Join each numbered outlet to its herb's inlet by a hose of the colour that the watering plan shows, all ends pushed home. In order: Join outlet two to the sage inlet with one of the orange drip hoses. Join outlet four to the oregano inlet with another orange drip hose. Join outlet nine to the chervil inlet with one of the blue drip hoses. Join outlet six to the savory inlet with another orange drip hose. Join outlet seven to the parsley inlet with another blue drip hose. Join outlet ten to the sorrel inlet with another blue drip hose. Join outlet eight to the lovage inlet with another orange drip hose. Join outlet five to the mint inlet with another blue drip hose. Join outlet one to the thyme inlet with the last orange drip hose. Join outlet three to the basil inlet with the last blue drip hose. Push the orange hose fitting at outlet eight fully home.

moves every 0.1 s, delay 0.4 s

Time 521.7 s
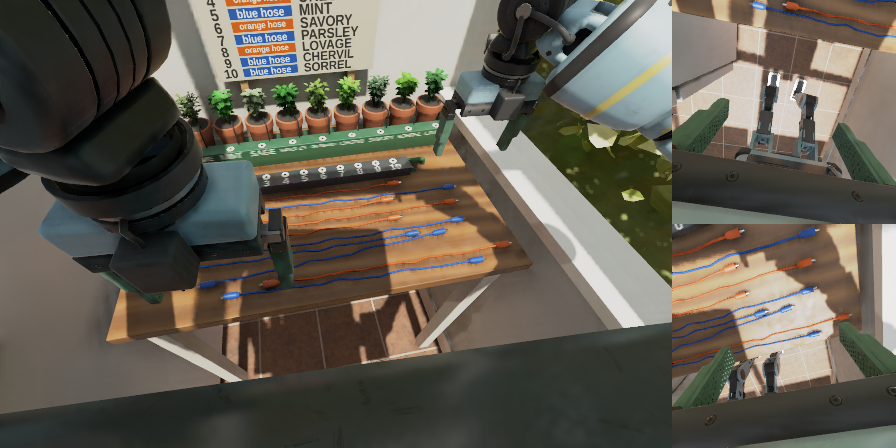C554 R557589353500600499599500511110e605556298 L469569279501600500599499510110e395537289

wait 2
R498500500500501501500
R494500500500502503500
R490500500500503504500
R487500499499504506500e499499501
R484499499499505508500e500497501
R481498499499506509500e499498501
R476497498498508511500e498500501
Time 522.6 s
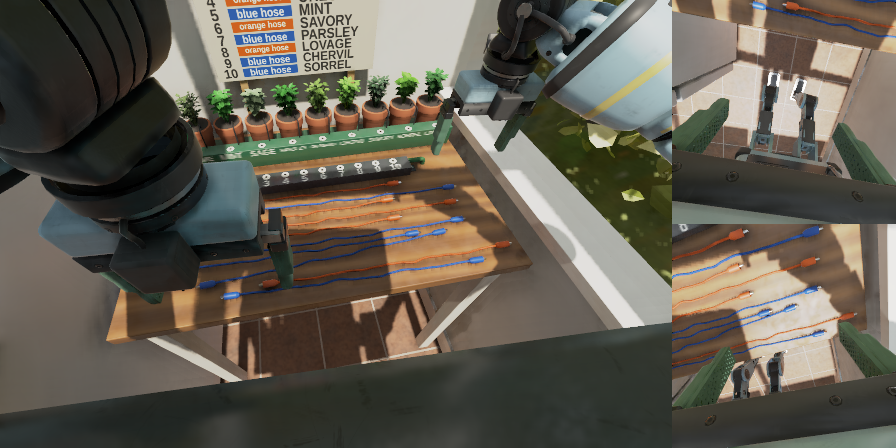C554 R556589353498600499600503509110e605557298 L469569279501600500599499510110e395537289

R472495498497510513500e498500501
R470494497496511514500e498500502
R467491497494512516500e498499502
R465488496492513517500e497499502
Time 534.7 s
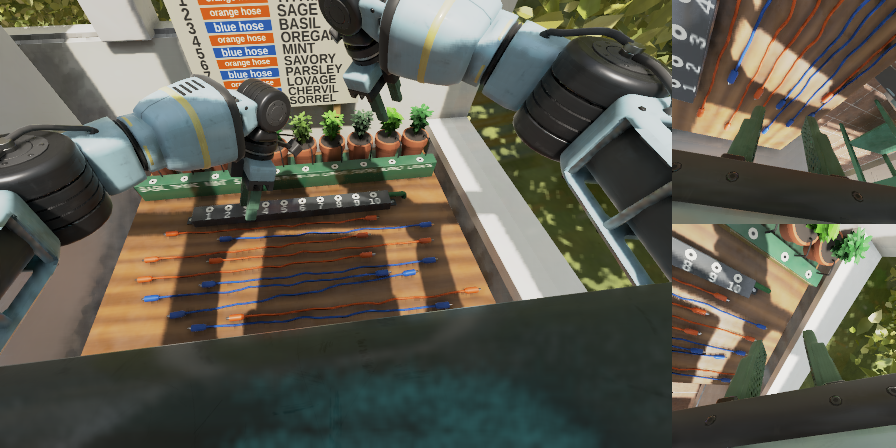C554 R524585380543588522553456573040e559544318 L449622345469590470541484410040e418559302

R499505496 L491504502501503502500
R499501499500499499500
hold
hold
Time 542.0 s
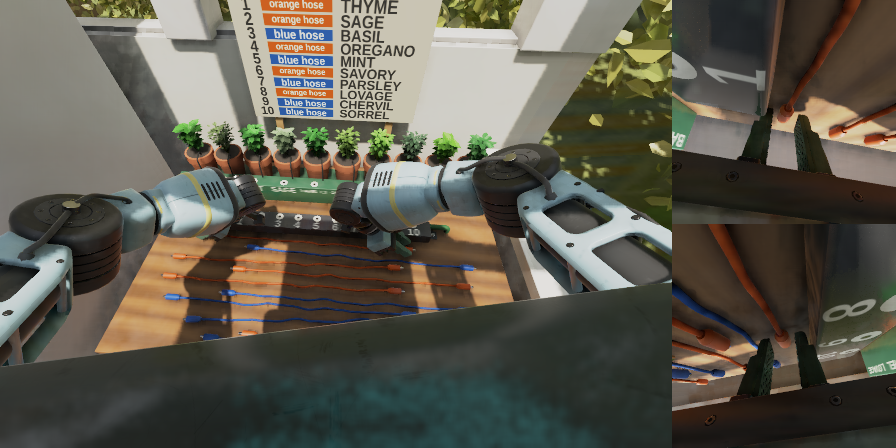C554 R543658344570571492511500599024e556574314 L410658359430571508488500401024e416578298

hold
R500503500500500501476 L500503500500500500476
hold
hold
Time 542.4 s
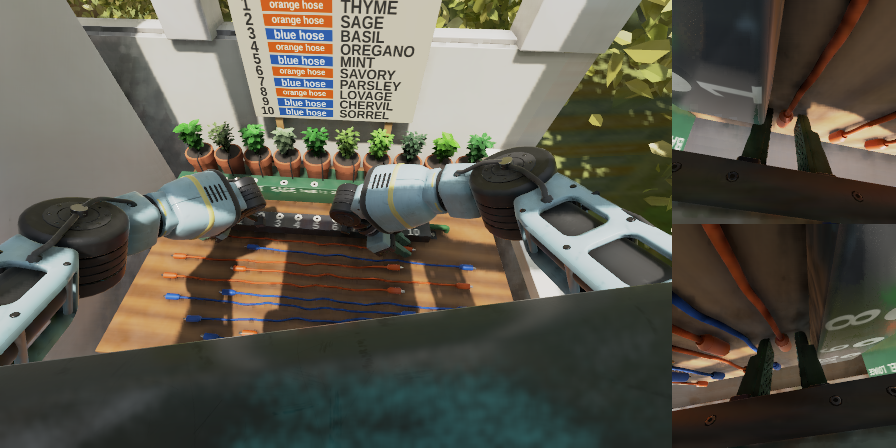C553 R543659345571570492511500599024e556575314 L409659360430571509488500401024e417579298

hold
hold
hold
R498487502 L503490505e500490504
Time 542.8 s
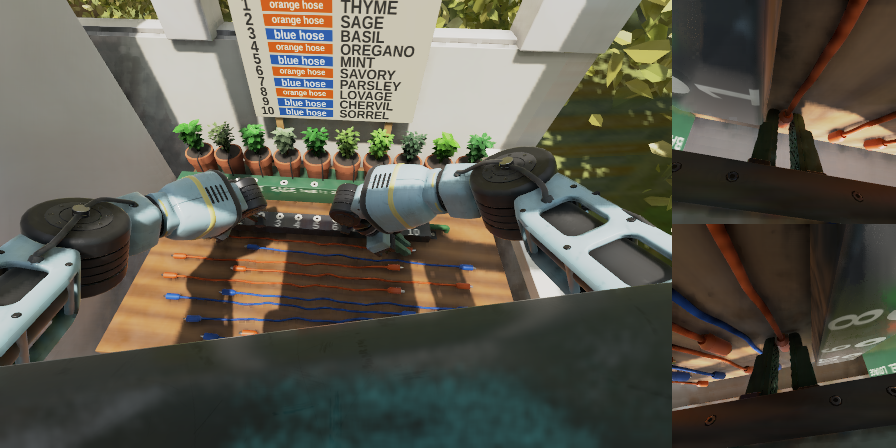C553 R542659344570571492511500599013e556575314 L410659359429570509488500401013e417579298

R496470503 L507475510e500481506
R492450504 L510457515e500474508
R489443502501501501500 L513452514500499499500e502473507
R483442503504505505500 L518450514501497494500
R478447506508509511500e511465504 L522450514503495489500
R475457507510512516500e514471502 L523458511503493484500
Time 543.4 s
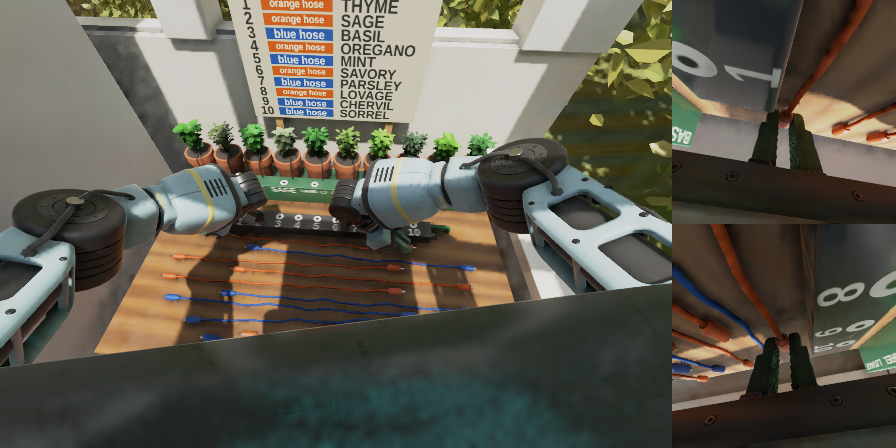C554 R542653344570571493511500599013e558571315 L411654361430570509488500401012e417574298

R473467507510514519500e515479500 L524466507503490480500
R471473507509516520500 L525471504502488478500
R469475508508516521500 L528473503501488478500
R468477508507516521500 L531476501500488479500
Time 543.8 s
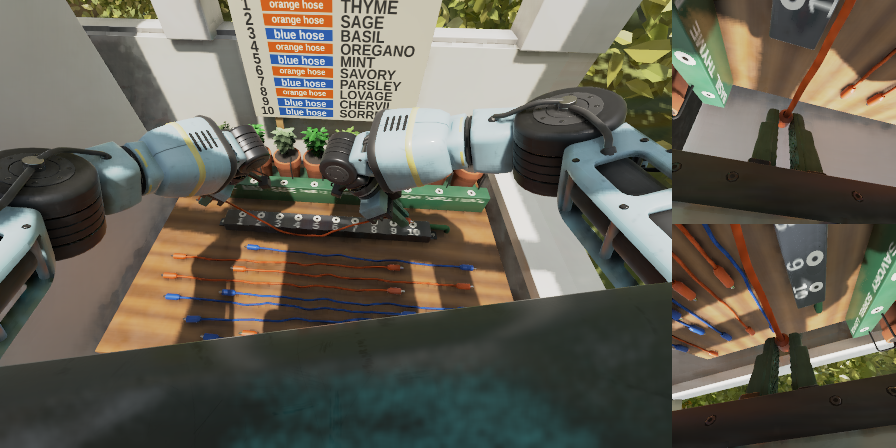C554 R534629347563577493518494598013e562556318 L418633367436576508492503400012e416562302

R468477509507517520500 L532476500500487479500
R468478510507518519500 L533476500500486480500
R468479512507518519500 L533478500500485480500
R469483518507519518500e501496500 L534481502501485480500
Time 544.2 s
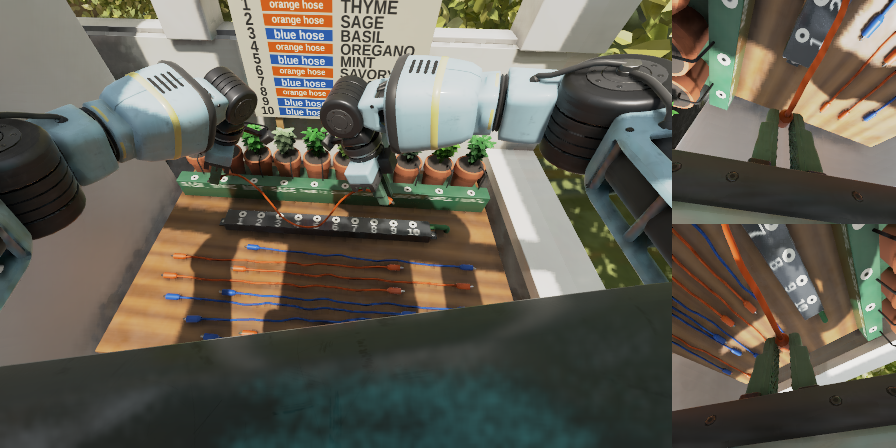C554 R522616350537593495542489590013e568549318 L430619370461592501510506401012e414555302

R473487521508518516500 L532484503503486482500e495497499
R484493515506511510500 L520491502502491489500e496497499
R495497505
hold
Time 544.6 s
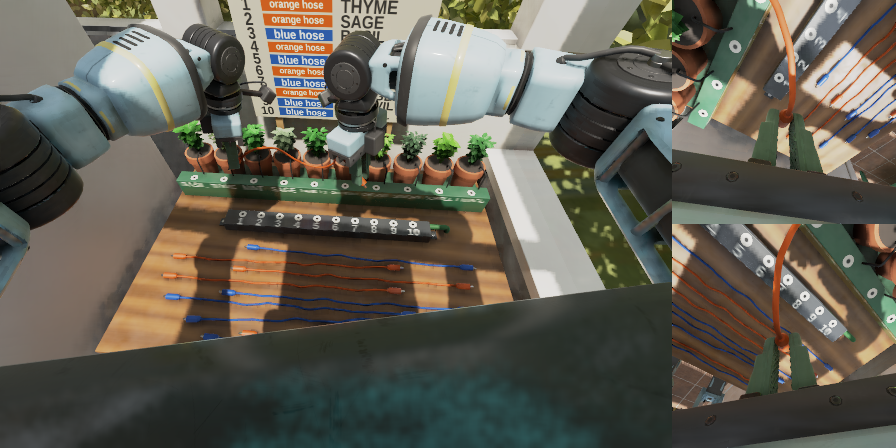C554 R508606355508600500566495575013e571547317 L444609369491600496531499405012e414552302

hold
R500500500 B500500501
L500500500 B497499511
B493498528
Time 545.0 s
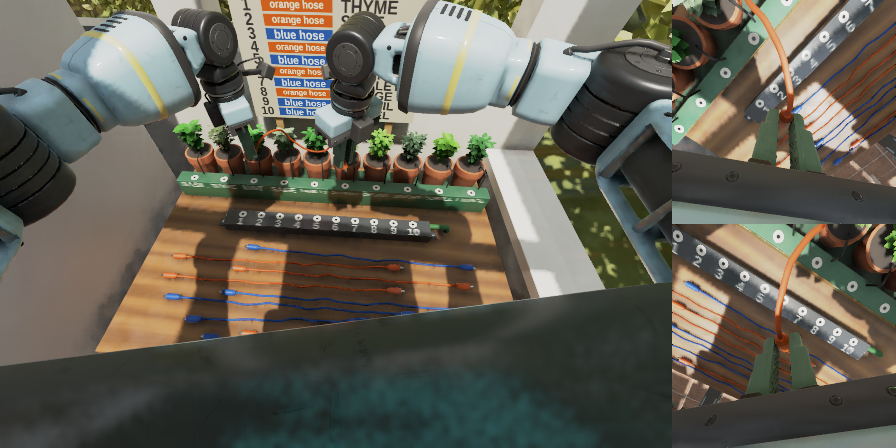C554 R501602361493599508579501562013e570546317 L453604370509600498544494410012e413551302

B489498545
B486497555
B486497554
B489497544
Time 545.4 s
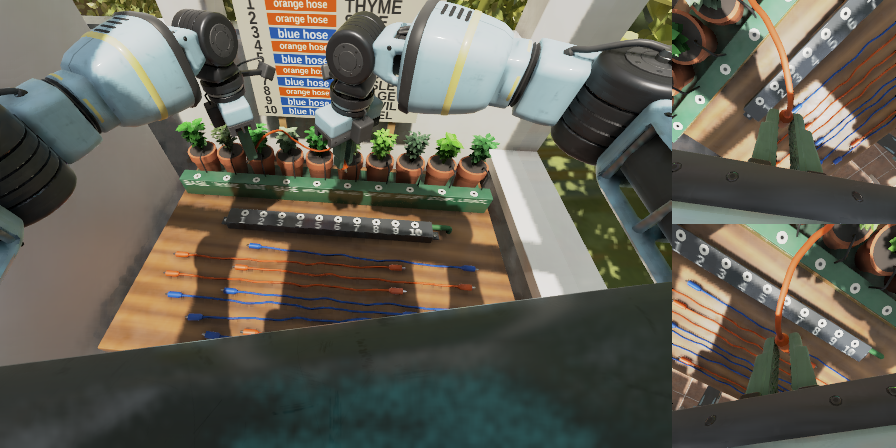C554 R501602361493599508579501562013e571546316 L453604370508600498543494410012e414551303

B493499527
hold
hold
hold
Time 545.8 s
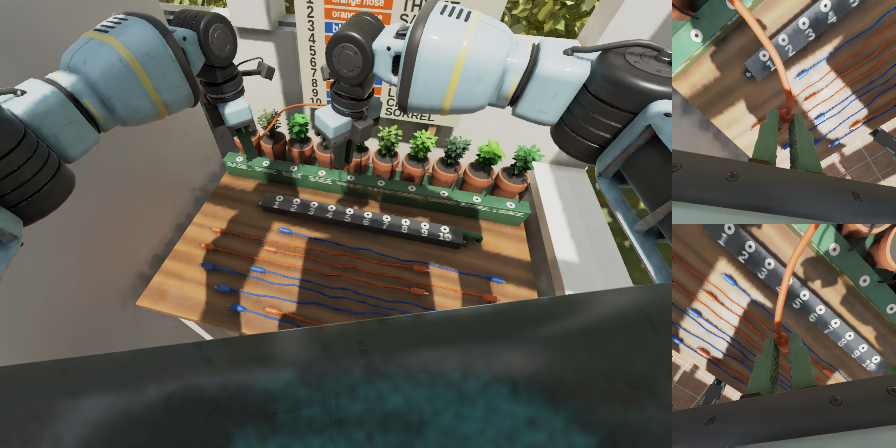C553 R501602361494599508578500562013e572546317 L453604370509600498543495410012e414551305

hold
hold
hold
hold
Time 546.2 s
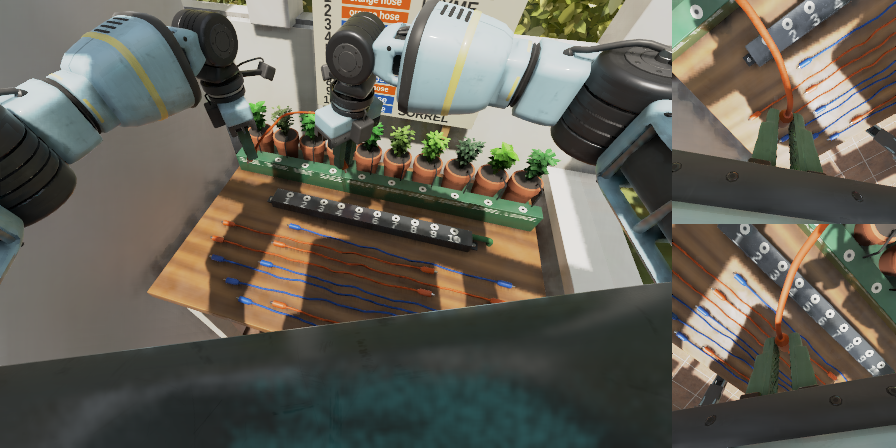C554 R501602361494599508578500562013e570546317 L453604370509600498543494410012e413551302

hold
hold
R492500516505508506500 L513500506503494492500
R485501532510517512500 L526502511506488485500
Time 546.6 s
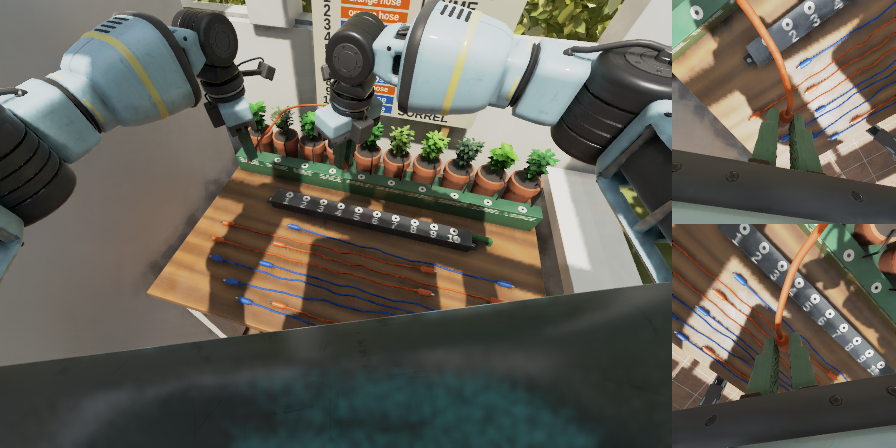C554 R501602361493599508578500562013e570546317 L453604370508600498543495410012e413551302

R487505537512520514500 L530510514507485482500
R492508538514519515500 L528517515508485481500
R496513542515519514500e505513499 L526526516509486482500
R497518546515518513500e497515500 L525535518510487483500
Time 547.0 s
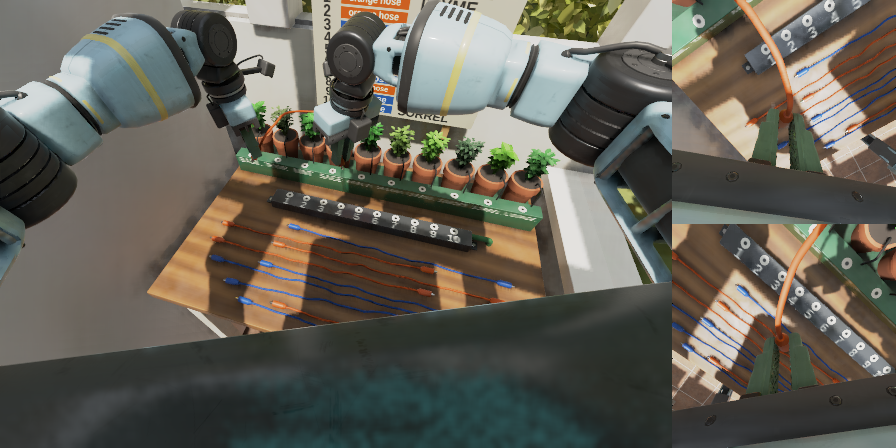C553 R499602366489598513583502555012e570547318 L456604372516599501548493413012e413552302

R497529548515512508500 L523545517514491486500
R497541546517506502500 L518552514518496490500
R497549535519503498500 L513553509519499492500e496538486
R498550522520501496500 L508548506517500494500
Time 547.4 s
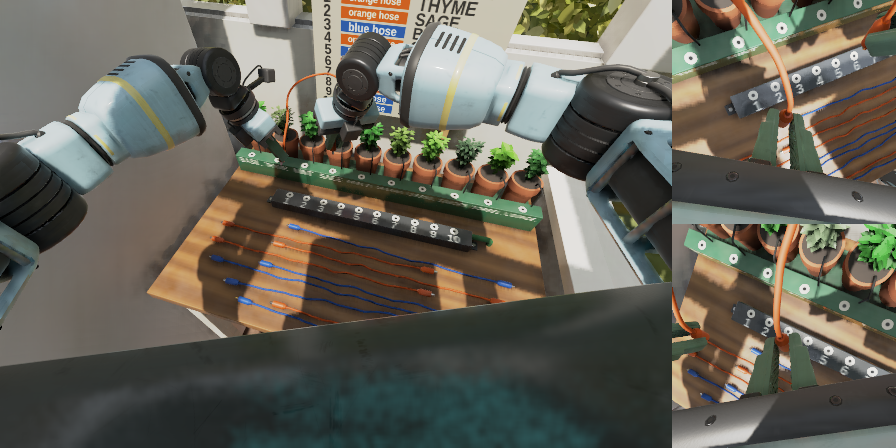C554 R496607383477590537594511531012e571552317 L468613378539590518563488424012e410561301

R499543512515500497500 L504539503512500497500
R500534506508500498500 L503530501506500499500
R501518504 L502516501
hold
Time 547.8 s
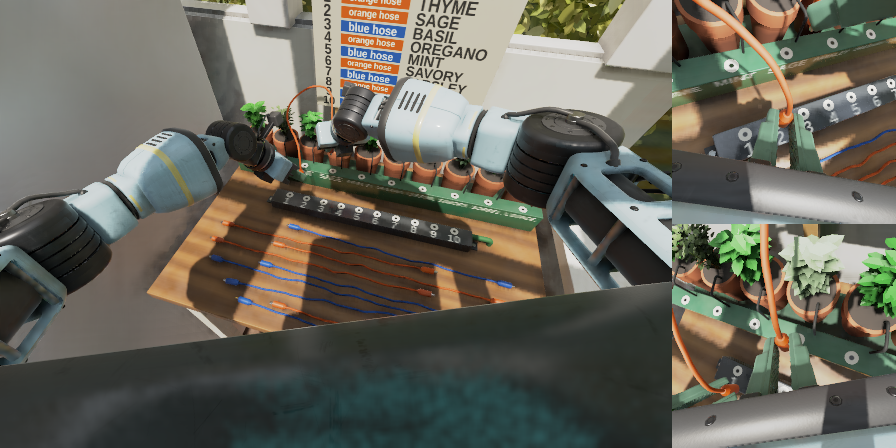C554 R495625400480577560597506525012e563563317 L476634383551576540566495425012e409578296

hold
R500501499
hold
hold
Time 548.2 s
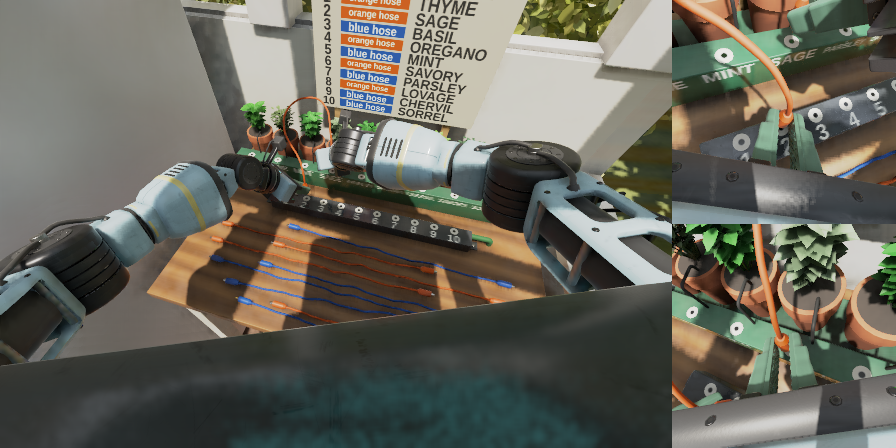C554 R495637403482571568597500525013e558572315 L477644384553571546566500425012e411586293

R500501500 L500501499
R501503501 L500502499
R501505502500500499500 L500504499501500499500
R501506502 L500504499
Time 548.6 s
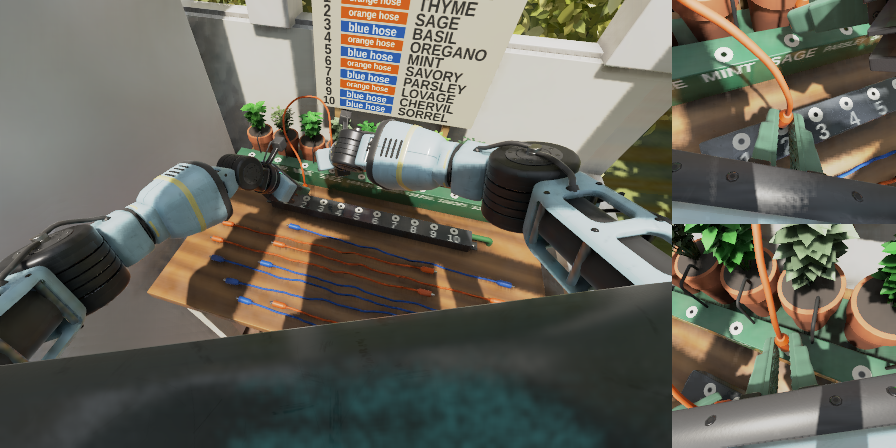C554 R495637402482571568597500525013e558573315 L477644384552571546566500425012e412586293

R501505501 L500504499
R501505500501500500500e498500500 L500504500
R500505500e498500500 L500505500
R500506500 L500506500
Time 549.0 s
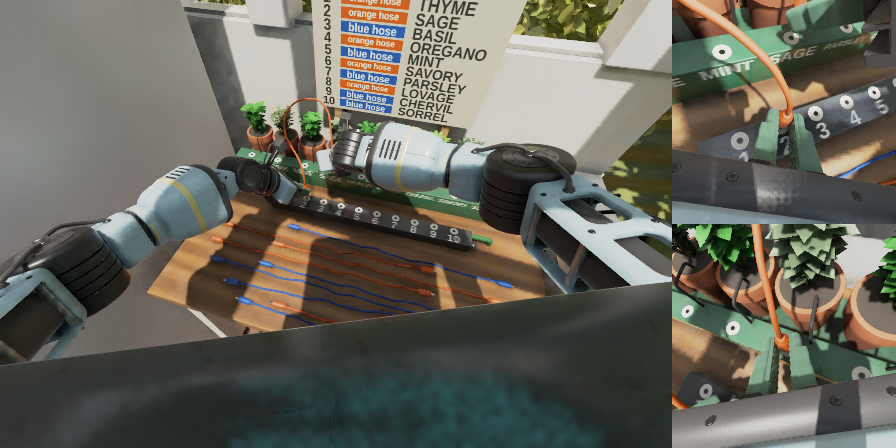C554 R496638403483571568597499525013e557573315 L477646383553571547566500425012e411587292

R500507500 L500506500
R499506500 L499506500
R500507500 L500507500
R500508500 L500508500
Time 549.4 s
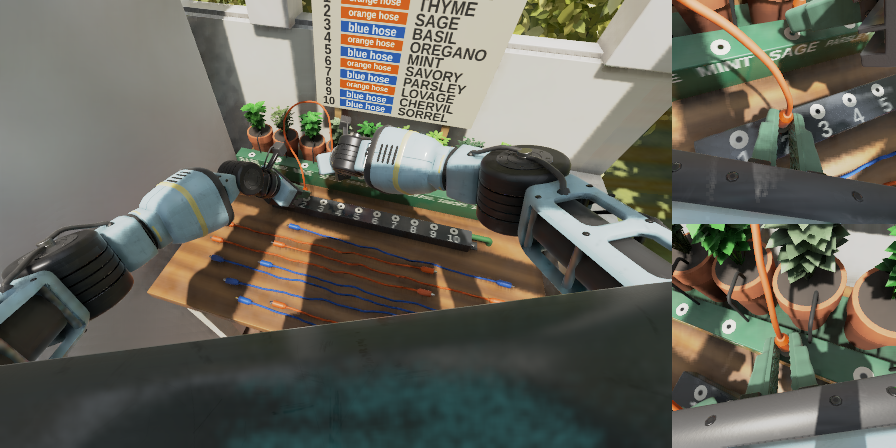C554 R496641403483571569597499525013e556574315 L477648383553571547566500425012e412588292

R499510500 L500509500
R499511500 L500511500
R499512500 L500512500
hold
